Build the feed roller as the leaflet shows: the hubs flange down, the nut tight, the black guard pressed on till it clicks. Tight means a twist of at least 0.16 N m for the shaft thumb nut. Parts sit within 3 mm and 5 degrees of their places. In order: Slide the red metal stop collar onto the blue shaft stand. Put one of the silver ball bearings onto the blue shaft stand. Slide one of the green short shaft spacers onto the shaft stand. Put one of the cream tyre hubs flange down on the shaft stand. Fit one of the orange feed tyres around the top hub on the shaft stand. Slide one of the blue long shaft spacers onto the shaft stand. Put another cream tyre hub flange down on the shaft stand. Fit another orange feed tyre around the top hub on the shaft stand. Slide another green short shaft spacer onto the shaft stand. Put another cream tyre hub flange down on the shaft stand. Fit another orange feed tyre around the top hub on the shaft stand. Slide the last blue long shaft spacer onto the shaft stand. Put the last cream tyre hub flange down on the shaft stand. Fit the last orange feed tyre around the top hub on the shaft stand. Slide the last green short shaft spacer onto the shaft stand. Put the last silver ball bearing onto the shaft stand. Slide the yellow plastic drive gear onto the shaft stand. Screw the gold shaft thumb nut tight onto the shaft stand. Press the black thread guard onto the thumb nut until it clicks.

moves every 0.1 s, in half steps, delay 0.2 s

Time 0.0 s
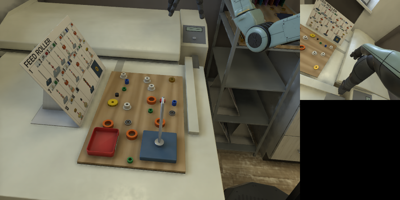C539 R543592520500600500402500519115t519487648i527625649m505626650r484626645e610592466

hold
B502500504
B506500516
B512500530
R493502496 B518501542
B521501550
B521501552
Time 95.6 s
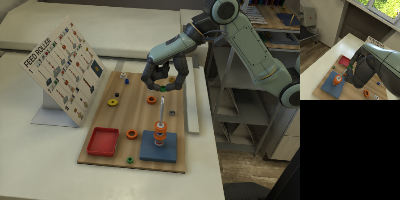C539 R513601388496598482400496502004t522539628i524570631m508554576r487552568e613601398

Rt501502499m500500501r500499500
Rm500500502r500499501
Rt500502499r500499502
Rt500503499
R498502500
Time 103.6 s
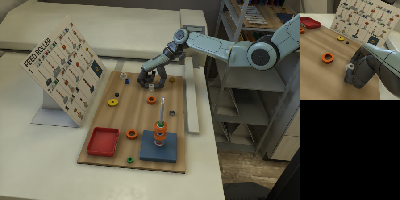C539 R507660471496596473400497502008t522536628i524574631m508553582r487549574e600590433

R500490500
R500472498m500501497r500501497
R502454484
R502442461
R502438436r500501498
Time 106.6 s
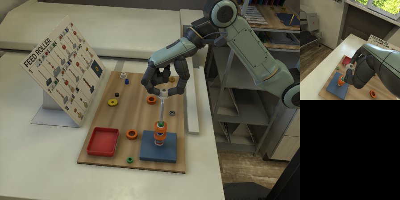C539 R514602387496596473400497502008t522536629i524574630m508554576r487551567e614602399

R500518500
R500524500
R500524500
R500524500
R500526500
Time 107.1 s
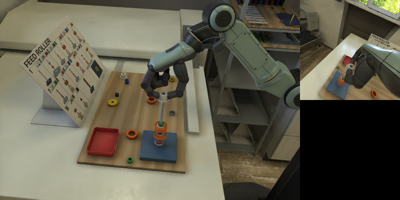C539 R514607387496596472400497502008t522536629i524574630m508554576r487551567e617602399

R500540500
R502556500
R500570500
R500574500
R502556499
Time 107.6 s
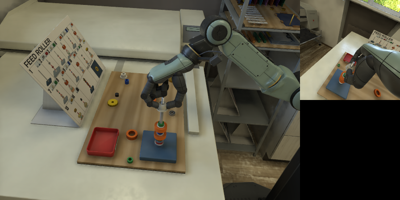C539 R514618387497596472400497502008t522536629i524574630m508554576r487551567e624603398

R502534500
R500514500
R500504500
hold
hold
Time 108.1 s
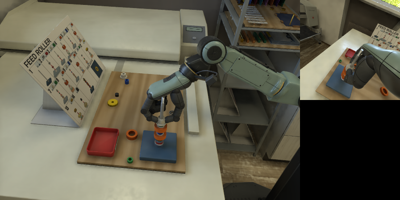C539 R514629387496596472400497502008t522536628i524574631m508554576r487551567e627604398

Rt501505498i501495498
Rt500502499i500498499
Rt500499500i500501500
hold
Rt500498500
Ri500501500
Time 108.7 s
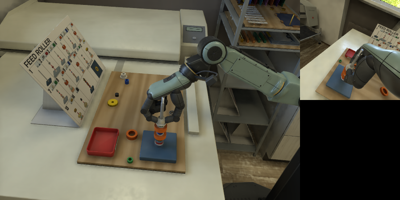C539 R514629387496596472400497502010t522536629i524575631m508554576r487551567e627604398

Rt500496501i500503500
Rt500493500i499509499m500499504r500499504
Rt500494500i499507499m500499508r500497507
Rt500498500m500498509r500497508
R500500502t500501500i500501500m500500507r500499507
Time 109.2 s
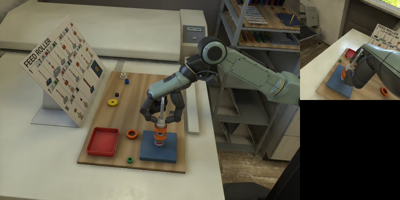C539 R514629387496596472400497502018t522529629i523581630m508553578r487551569e627604398

R502496517m500500505r500500506
R503494538m500501504
R501498560
R500508579t500498500i500502500r500500501
R498522588t500494500i499506500
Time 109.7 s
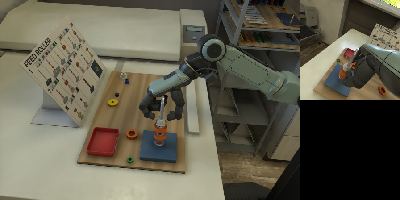C539 R514629393496596472400497502019t522529629i523583630m508552589r487548579e626604399

R499534591
R499540591
R497540590
R497540590
R497540592
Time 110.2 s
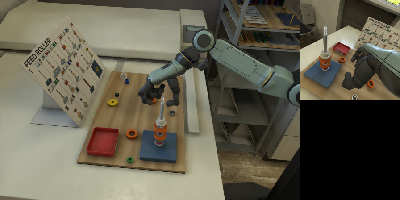C539 R513637417496596472400497502028t522524629i522589630m508553589r487548580e621603404

R499540593
R499540591
R499536582
R498530572
R499522553
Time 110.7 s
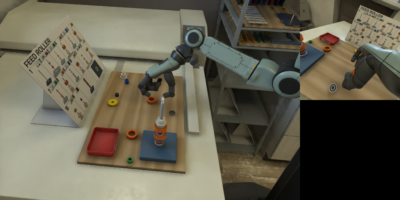C539 R512648442496596472400497502028t522523629i522589630m508553589r487548580e614600414

R501516537
R499508518
hold
hold
hold
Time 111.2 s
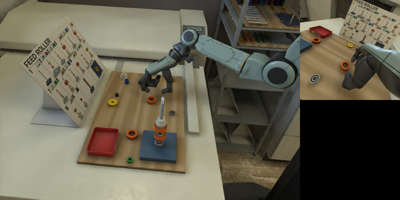C539 R511653454496596472400497502028t522523629i522589630m508553589r487548580e610598419

hold
R494506492
R486514482
R481516477
R479516478
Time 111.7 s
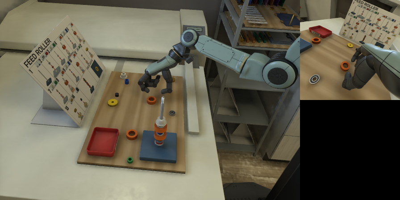C539 R510654452496596472400497502028t522523629i522589630m508553589r487548580e610598419

R487520486
R497524497
R500522500
R500516500
R500510500
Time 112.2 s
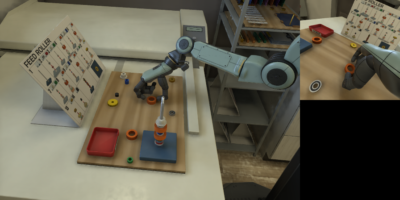C539 R507659448497596472400497502028t522523629i522589630m508553589r487548580e609598418

hold
hold
Rt499502500i500499500
Rt500505500i501495500
hold
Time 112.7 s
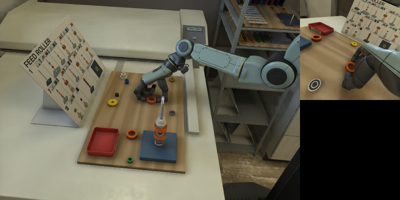C539 R507661448496596472400497502028t523523629i522589630m508553589r487548580e608598418

Rt500505500i501495500
Ri500495500
Rt499503500
Rt499500500i500499500
Rt500503499i501497499m500500497r500500498
Rt500507498i501493497m500500496r500500496
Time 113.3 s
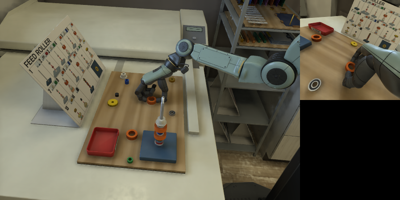C539 R507661448496596472400497502021t523527629i523583630m508553589r487548579e608598418

Rt500508498
Rt500509498i501491497m500500496r500500496
Rm500500496r500500497
Rm500500496r500500497
Rm500500496r500501497
Rm500500496r500501497
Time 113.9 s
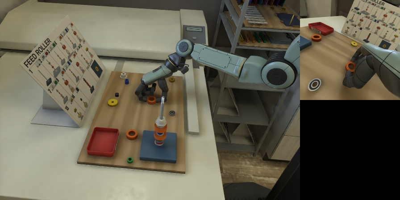C539 R507661448496596472400497502019t523529629i523582630m508553582r487548573e608598418

R500498500
R500482500m500500497r500501497
R499462496t500505498i501493498m500501497r500501497
R499440479t500503499i501495499
R501424463r500501499
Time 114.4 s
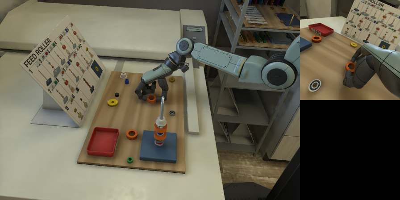C539 R507655448496596473400496502020t523529629i523582630m508554576r487550568e609598418

R501418447
R500416438t500504499i501494498
R501418434t500505498i501493497
R500416436t500506498i501492497
R500416436t500507498i501491497
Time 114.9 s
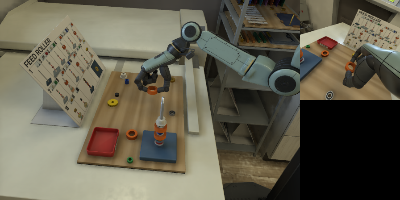C539 R508634434496596473400496503020t523529629i523582631m508554576r487551568e613600411

R499416434t500508497
R499416434
R501416434
R502420430i502490496
R504426427
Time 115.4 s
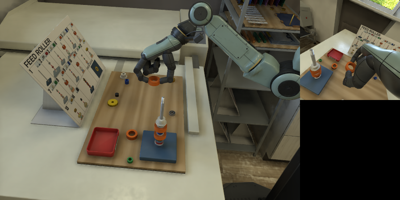C539 R508611416496596473400496503020t523529629i523582631m508554576r487551568e611600408

R509438418
R515456409
R519486410
R520510423
R512526452
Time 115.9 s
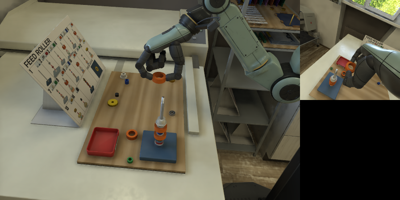C539 R512598393496596473400496503020t523529629i523582630m508554576r487551568e609600402

R504532483
R500522498t500506498i501492497r500501499
R500506502t500504499i500494498
Rt500503499i500495498
Rm500500501r500500501
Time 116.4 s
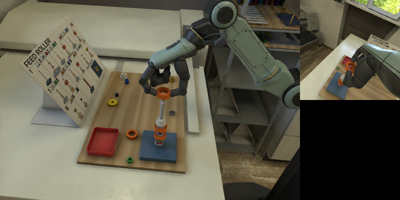C539 R514603387496596473400497502020t523529629i523582630m508554576r487552567e615602399

hold
R500502500
R500508500
R500528500
R500552500
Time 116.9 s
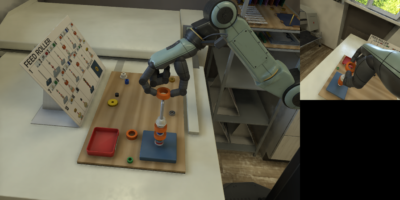C539 R514604387496596472400497502020t523529629i523582630m508554577r487552568e615602399

R502576500
R502586500
R502572500t500504498i501494498
R500548500t500505498i501493498
R500530500t500506498i501492497m500500499
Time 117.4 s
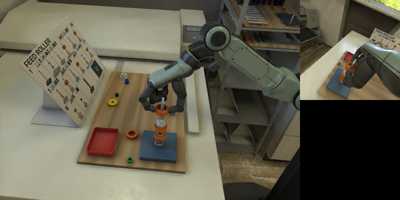C539 R514622387497596472400497502020t523529629i523582630m508554577r487552568e625603398

R500522500t500503499i501495498r500500499
R500518500
R502520500
R500514500i501495499
Rm500500501r500500501
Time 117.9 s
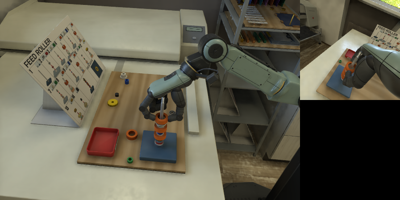C539 R514629387496596472400497502020t523529629i523582630m508554576r487552567e627604398

hold
hold
hold
Rt499502499i500496499
Rt500501500i500499500
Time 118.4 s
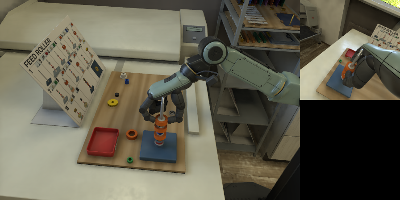C539 R514629387496596472400497502020t523529629i523583630m508554577r487552568e628604398

Rt500499500i500501500
hold
Rt500499500
Rt500499500i500501500
Rt500496500i500503500
Rt499493501i499507499m500499504r500498503
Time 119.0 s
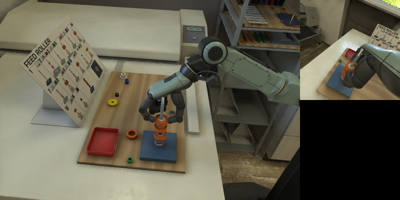C539 R514629387496596472400497502022t523528629i523584631m508554577r487552568e628604398

Rt499495500i499505500m500499508r500498506
Ri499503500m500498509r500499506
R500500502t500501499m500500507r500499507
R500496516m500500505r500499506
R501492537
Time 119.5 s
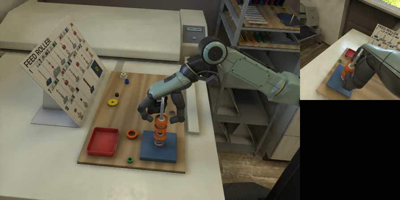C539 R514629387496596472400497502030t522522629i522590631m508552586r487550575e628604398

R497496561m500500502r500499502
R490502580500502500500t500501500i500498500
R481512588502506499500t500505500i501495500m500500501
R475522591504506499500t500508500i501491500
R470524591504508501500t500508500i501495500
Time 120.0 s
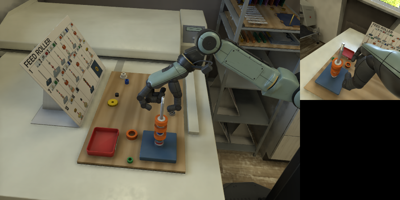C539 R512630405496596473400497504027t522524629i522588631m508552589r487548579e623603401

R470524593504510501500t500503500i500495500
R470526593504510499500i500496500
R472526592504510499500t501500500
R472524592506510500500t500502500
R470524591506512500500t500499500
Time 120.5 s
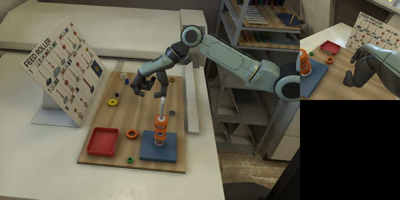C539 R503637430494597475401497512016t522530629i523580631m508552590r487548579e612600409

R470524591506512501500t500503499i501496499m500500498r500500499
R470524591506512501500t500502500i500500499m499500500r500500501
R470524591504510499500t500503499i500498499m500500499r500501500
R470526591504510499500t500501500i500502500m500500501r500500501
R470526593506510501500i500501501
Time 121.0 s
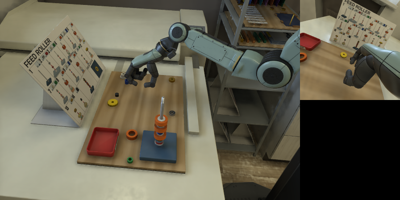C539 R494644456493597479402498521013t523533628i523578630m508552589r487548580e601595420

R472524592506508501500
R474522584504506501500
R475518572504504501500
R482514555
R487508536502502500500
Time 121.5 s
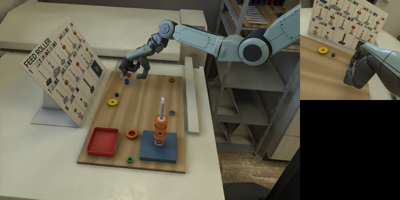C539 R486651480492598481404497527013t523534628i523579631m508552589r487548580e588583435

R494504517
hold
hold
hold
R489508493
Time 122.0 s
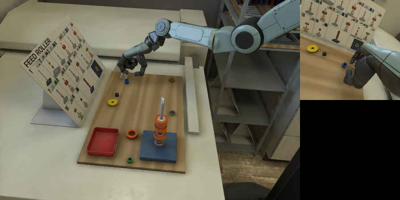C539 R484652485491598482404497528013t523534628i523579631m508552589r487548580e585579439

R479514486
R473516485
R473516483
R484520490
R497524497
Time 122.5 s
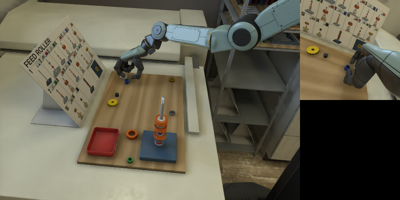C539 R479655481492598482404497528013t523534628i523579631m508552589r487548580e580575439

R502522500
R500516500
R500508500
hold
hold
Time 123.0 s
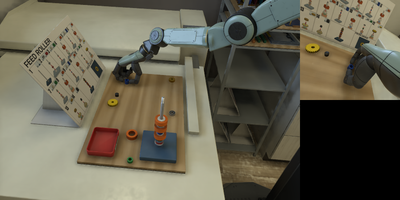C539 R478660481491598482404497528013t523534628i523579631m508552589r487548580e578572441

Rt500501501i500498500
Rt500505500i501495500
hold
Ri501495500
Ri500495500
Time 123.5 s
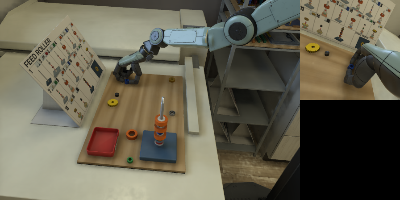C539 R479660481491598482404497528006t523538628i524574631m508552589r487548580e578572441

R500500500i500495500
Rt500498500i500499499r500500499
Rt500501499i500498498m500500497r500500497
Rt501503498i501497497m500500496r500500496
Rt500504498
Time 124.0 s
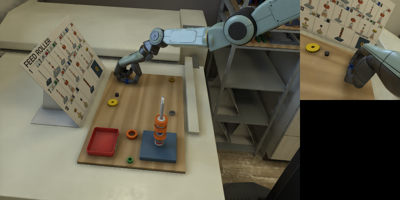C539 R479660481491598482404497528006t522537629i524572630m508552589r487548579e578572441

Rt501506498i501495498m500500496r500500496
Rt500505499m500500496
Rm500500496r500500497
R500496500t500505498i500494498m500500496r500501497
R500480500t501506498i501494498m500500496r500501497
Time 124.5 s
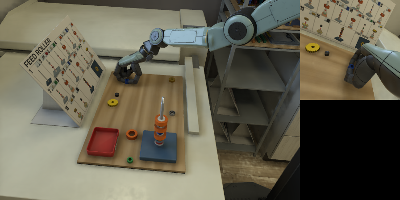C539 R479660481491598482404497528004t522539628i524571630m508552582r487548573e578572441

R501464496i501493498r500501497
R504460483m500501497r500501497
R510464468t500507497i501493496
R514464462500498500500i501493496m500501498r500501498
R516462455500496500500r500502499
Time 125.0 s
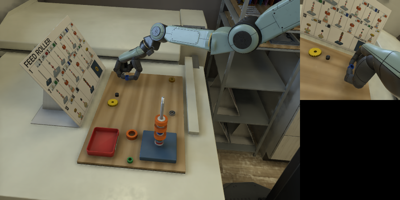C539 R480651476491598483404496528004t522539628i524571631m508553577r487550569e584580435

R519462443t501507497
R524460432499496498500
R527456420499492498500
R528450414500492500500
R529448410498490500500
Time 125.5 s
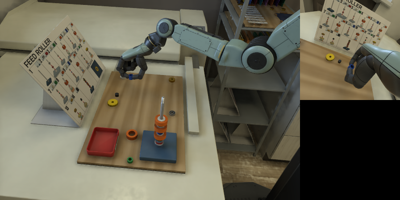C539 R486641461492598483403496524004t522539628i524571631m508554576r487552568e594591423

R529448410498490500500
R529448412498490500500
R529448410499490498500
R529448410499490498500
R529448410497490497500
